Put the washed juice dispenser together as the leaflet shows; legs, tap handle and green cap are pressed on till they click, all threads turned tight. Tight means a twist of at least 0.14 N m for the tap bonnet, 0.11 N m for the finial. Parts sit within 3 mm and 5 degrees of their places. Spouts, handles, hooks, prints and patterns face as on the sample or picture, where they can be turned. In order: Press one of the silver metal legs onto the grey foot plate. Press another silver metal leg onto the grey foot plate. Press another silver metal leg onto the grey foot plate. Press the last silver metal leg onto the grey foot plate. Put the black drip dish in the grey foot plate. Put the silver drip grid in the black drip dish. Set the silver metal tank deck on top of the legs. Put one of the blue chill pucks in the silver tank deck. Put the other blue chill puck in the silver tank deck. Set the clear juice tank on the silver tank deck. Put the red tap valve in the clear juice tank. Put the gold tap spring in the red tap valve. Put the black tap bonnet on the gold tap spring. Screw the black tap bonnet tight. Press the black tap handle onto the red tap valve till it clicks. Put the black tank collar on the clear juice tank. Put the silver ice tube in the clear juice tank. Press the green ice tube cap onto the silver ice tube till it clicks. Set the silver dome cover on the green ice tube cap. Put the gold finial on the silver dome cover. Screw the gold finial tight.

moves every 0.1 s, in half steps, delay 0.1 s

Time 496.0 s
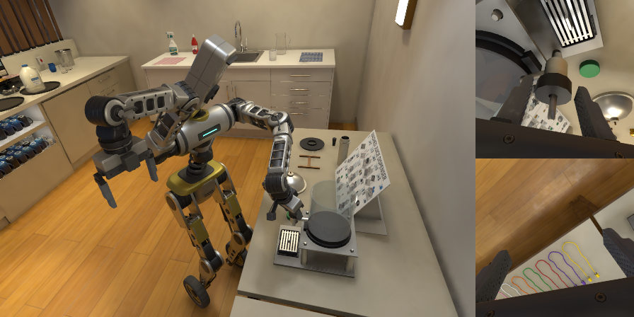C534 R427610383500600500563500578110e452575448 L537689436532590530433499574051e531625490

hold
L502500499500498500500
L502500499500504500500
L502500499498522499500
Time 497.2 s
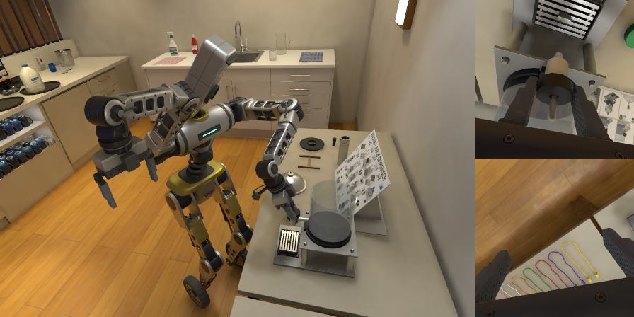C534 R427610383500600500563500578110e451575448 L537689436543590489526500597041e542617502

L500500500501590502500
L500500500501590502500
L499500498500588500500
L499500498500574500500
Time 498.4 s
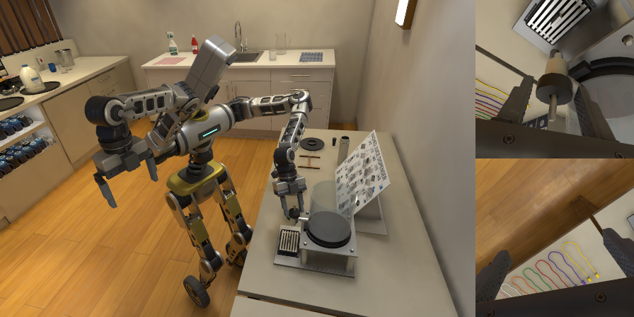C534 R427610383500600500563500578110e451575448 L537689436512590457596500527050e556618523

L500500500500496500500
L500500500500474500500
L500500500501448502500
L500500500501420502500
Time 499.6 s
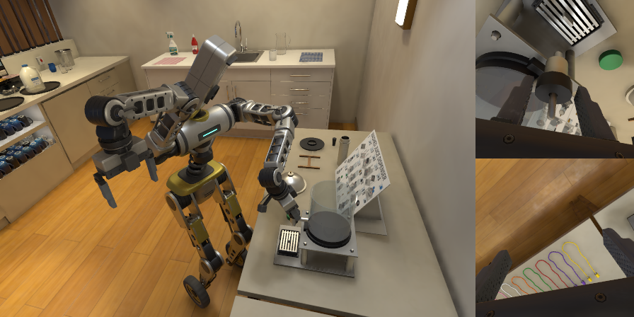C534 R427610383500600500563500578110e451575448 L537689436539590518458500591050e536621495

L501500502499436498487
L500500500499466498500
L500500500500488500500
hold
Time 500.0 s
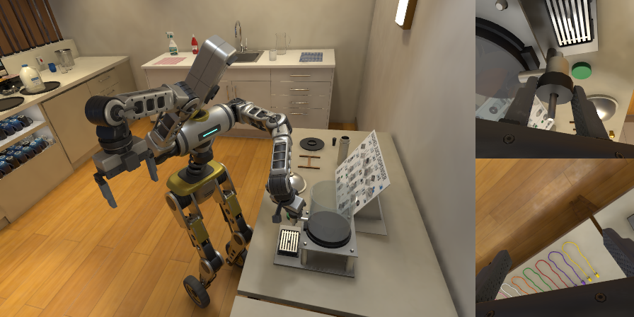C534 R427610383500600500563500578110e451575448 L537689436529590533426500567041e529626489

L500500500500504500500
L502500499500524500500
L502500499500544500500
L502500499500566500500
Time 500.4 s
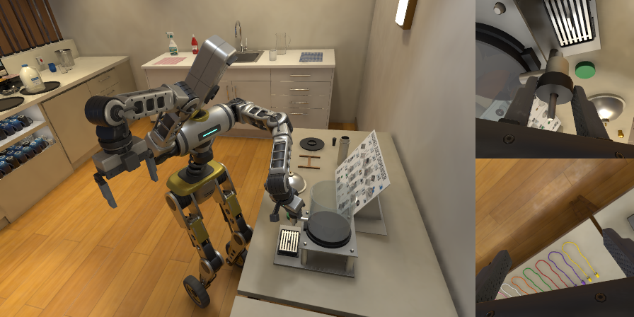C534 R427610383500600500563500578110e451575448 L537689436533590529434500575041e530625489

L501500498500584500500
L501500498500590500500
L502500499500590500500
L500500500500590500500
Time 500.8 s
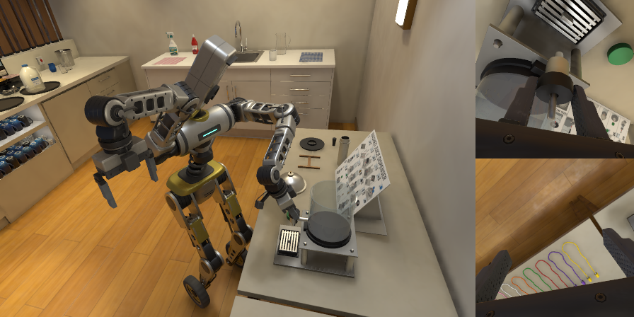C534 R427610383500600500563500578110e451575448 L537689436544590504491500600041e538619497

L500500500500590500500
L499500498501590502500
L499500498501590502500e541492561
L499500498500592500500
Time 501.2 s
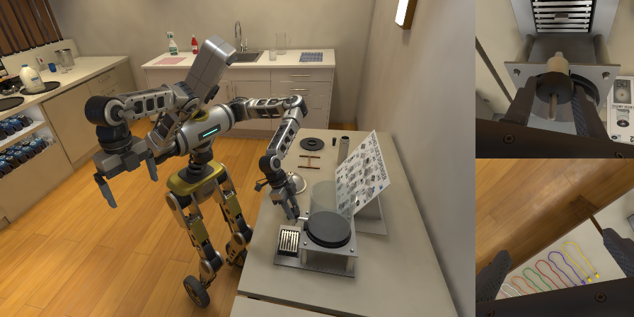C534 R427610383500600500563500578110e451575448 L537689436536590475557500582041e547616509

L500500500500588500500
L500500500500574500500
L499500498500556500510
L499500498500530500509
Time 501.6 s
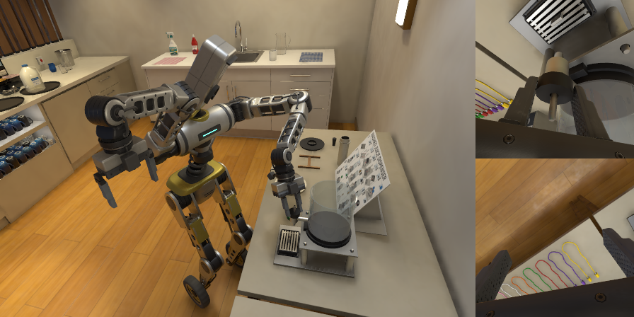C534 R427610383500600500563500578110e451575448 L537689436515590459594500535041e555617521

hold
hold
L500500500500496500500
L500500500500474500500
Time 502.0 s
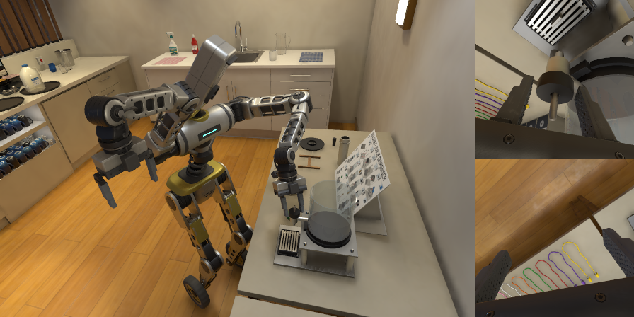C534 R427610383500600500563500578110e451575448 L537689436512590458596500528051e556618523

L501500502500448500500
L500500500500420500500e470484448
L502500499502400499500
L502500501502392499500
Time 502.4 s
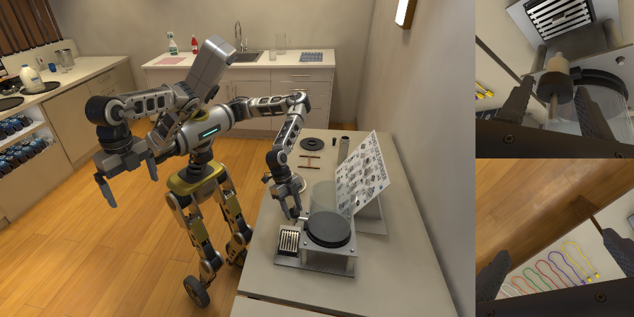C534 R427610383500600500563500578110e451575448 L537689436529590468573500568050e552616516

L501502502500390500500
L501502502498390499500
L499500502499390498500
L499500502500390500500
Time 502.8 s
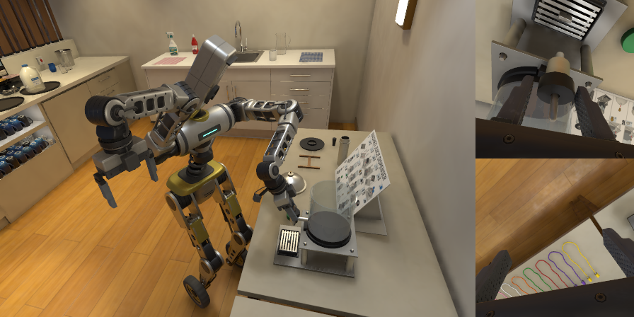C534 R427610383500600500563500578110e451575448 L538689436544590501499500600050e542618501

L499500502500394500500
L501500502500412500500
L500500500499436498487
L502500499498464499500
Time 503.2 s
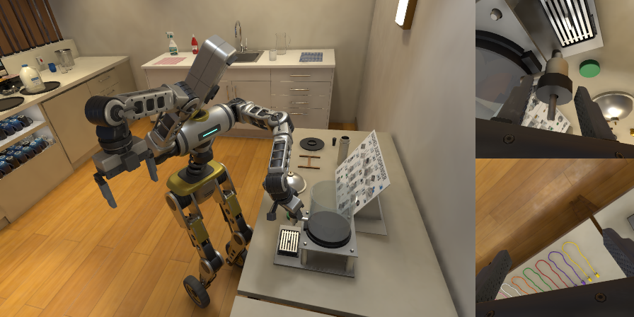C534 R427610383500600500563500578110e451575448 L537689436532590530433499574050e531625490

hold
hold
L502500499500504500500
L502500499500522500500
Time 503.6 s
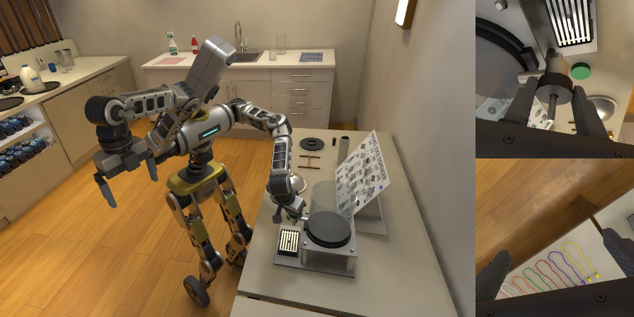C534 R427610383500600500563500578110e451575448 L537689436529590533426500567042e529626489

L502500499500544500500
L502500499500568500500
L501500498500584500500
L501500498500590500500
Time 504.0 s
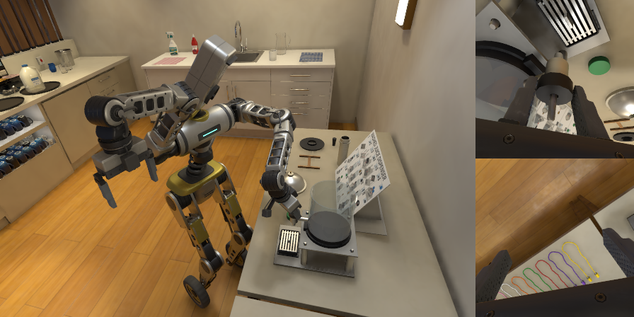C534 R427610383500600500563500578110e451575448 L537689436540590519458500591042e533623492

L501500498500590500500e540470544
L501500498500590500500
L499500498500590500500
L500500500500590500500
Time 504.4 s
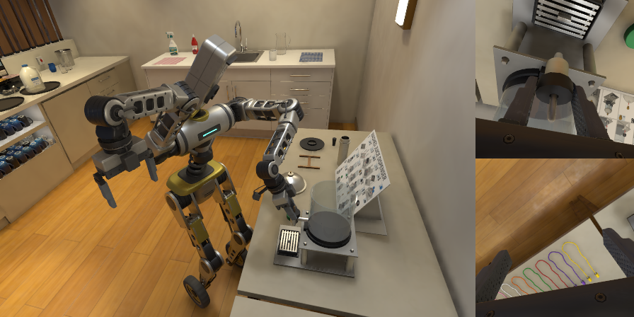C534 R426610383500600500563500578110e451575448 L537689436543590489525500597042e542617502

L500500500500590500500
L499500498501592502500
L499500498501588502500
L500500500500574500500
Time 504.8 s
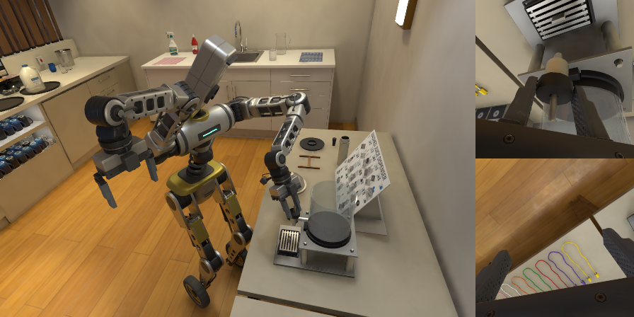C534 R427610383500600500563500578110e451575448 L537689436525590465581500558042e552616515

L500500500498556501500e516504533
L500500500498530501500
hold
hold
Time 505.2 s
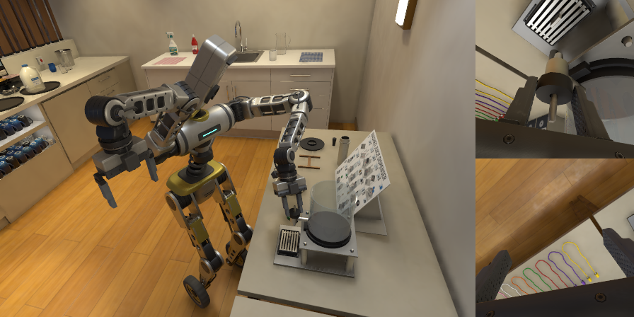C534 R427610383500600500563500578110e451575448 L537689436512590458596500527042e556617523

L499500498500500500510
L499500498500500500509
L500500500
hold
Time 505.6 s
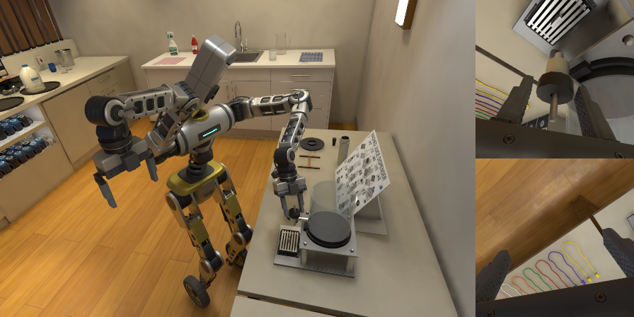C534 R427610383500600500563500578110e451575448 L537689435512590458596500527051e556617522

L500500500500496500500
L500500500500474500500
L500500500500448500500
L500500500500420500500
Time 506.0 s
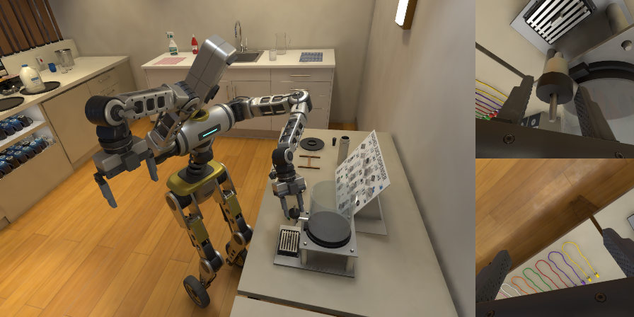C534 R427610383500600500563500578110e452575448 L537689436518590460592500540051e555617521

L502500499500400500500
L502500499500392500500
L501502502500390500500
L499500502500390500500e447512434
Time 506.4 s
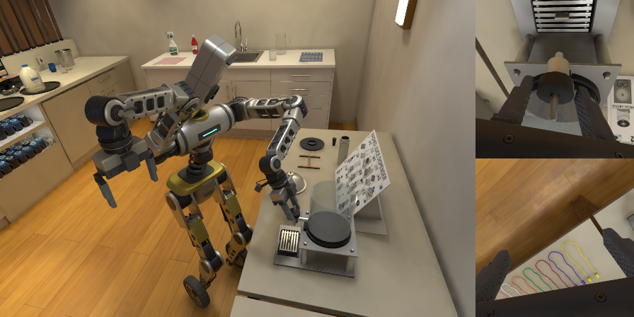C534 R427610383500600500563500578110e452575448 L537689436540590483540500592051e547616508

L499498502500390500500
L501500502500390500500
L501500502500394500500
L501500502499412498500
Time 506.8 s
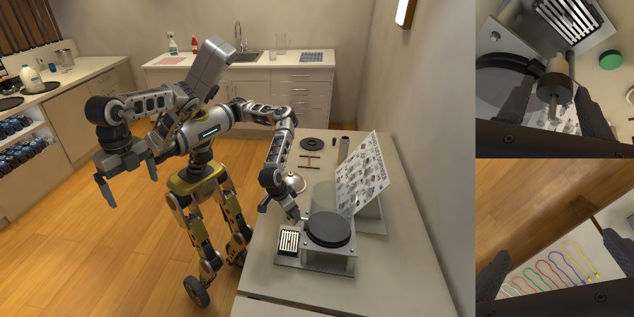C534 R427610383500600500563500578110e451575448 L537689436539590519458499591051e536621494

L500500500499434498487
L500500500498464501500
hold
hold
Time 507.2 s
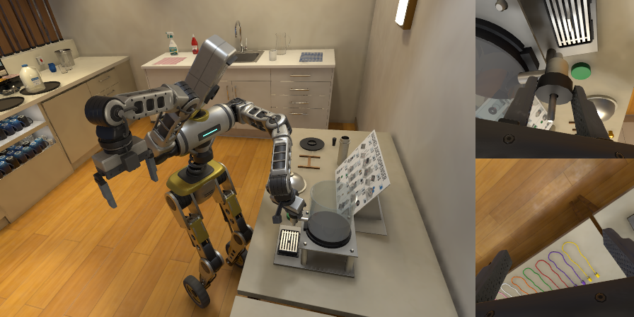C534 R427610383500600500563500578110e451575448 L537689436529590533425499567042e529626489

L500500500499504498500
L502500499499522498500
L502500499500544500500
L502500499500566500500
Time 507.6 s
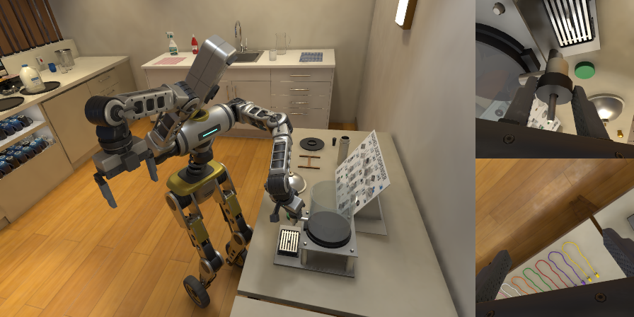C534 R427610383500600500563500578110e451575448 L537689436533590529434500575042e530625489

L501500498500584500500
L501500498500590500500
L501500498500590500500
L501500498500590500500
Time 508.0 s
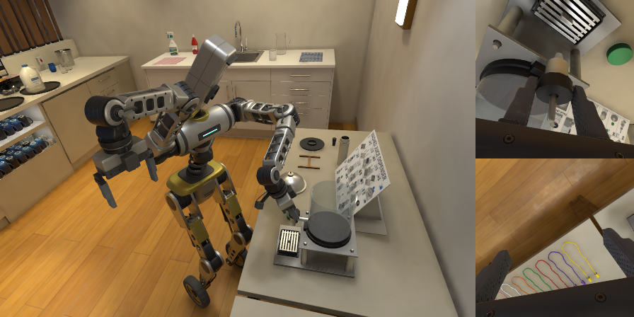C534 R427610383500600500563500578110e451575448 L537689436544590504491500600042e538620496

L501500498500590500500e541478552
L502502499500590500500
L500502500500592500500
L500502500501592502500
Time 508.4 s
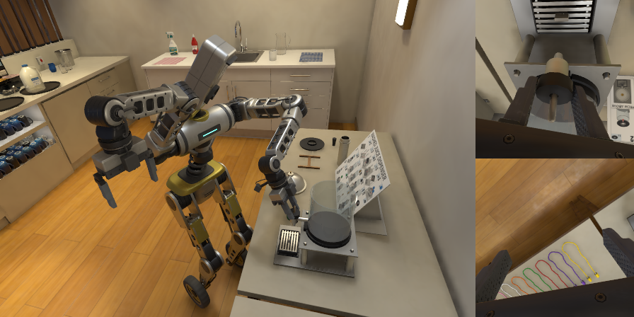C534 R426610383500600500563500578110e451575448 L537689436537590475557500582042e547615508

L499502498501588502500
L499502498500572500500
L499500498500554500510
L500500500500530500509
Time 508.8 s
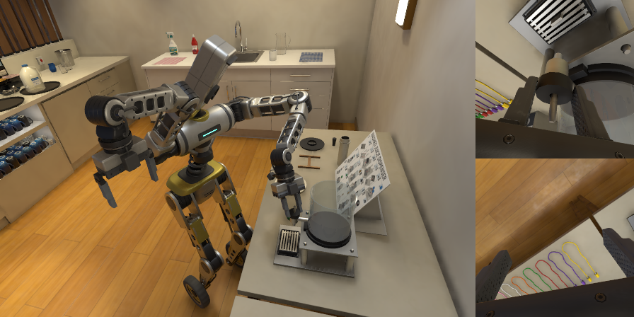C534 R427610383500600500563500578110e451575448 L537689436516590459593500536042e555617520

hold
hold
L500500500500496500500
L502500499500474500500
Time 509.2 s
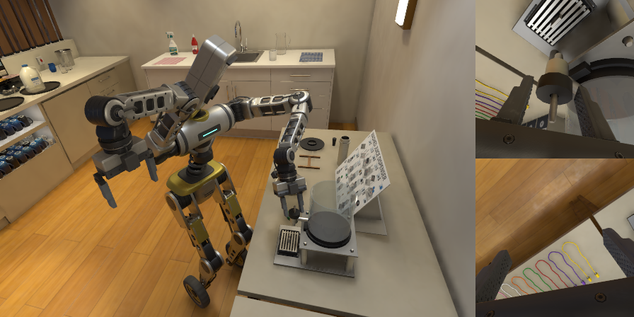C534 R427610383500600500563500578110e451575448 L537689436512590458596500528051e556618523

L502500499500448500500
L500500500500420500500e470484448
L500500500500400500500
L502500499500392500500
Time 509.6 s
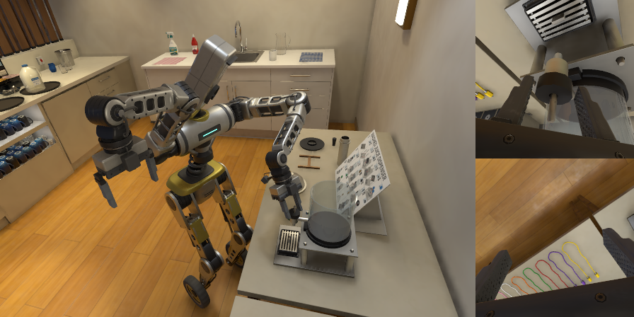C534 R427610383500600500563500578110e451575448 L537689436530590468573500568051e552616516

L501500502500390500500
L501502504500390500500
L501500502500390500500
L499500502500390500500
